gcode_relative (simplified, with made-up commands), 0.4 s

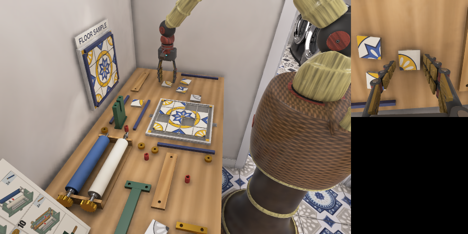R 697 -254 43, -1 0 -100, 99 11 -1, 66. Base. Camera 283 793 646, 25 -75 -62, -94 -34 3

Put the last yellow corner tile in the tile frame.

G91 G1 X0.2 Y1.4 Z-0.5
